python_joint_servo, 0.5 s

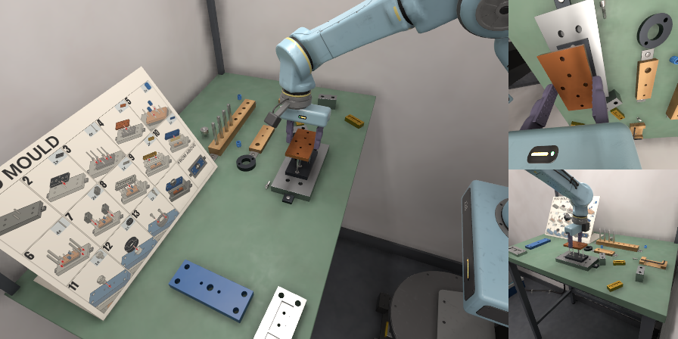R joints -17 39 -26 91 12 68 49, 614 38 98, 0 17 -98, 100 1 1, 56. Torso joints 516. Camera 440 576 570, 33 -62 -71, -91 -41 -6
arm.servo_j([-0.300, 0.676, -0.455, 1.581, 0.212, 1.192, 0.859])
arm.gripper.move(0.056)
torso.move(0.516)

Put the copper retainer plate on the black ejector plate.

arm.servo_j([-0.298, 0.684, -0.451, 1.590, 0.223, 1.178, 0.857])
arm.gripper.move(0.046)
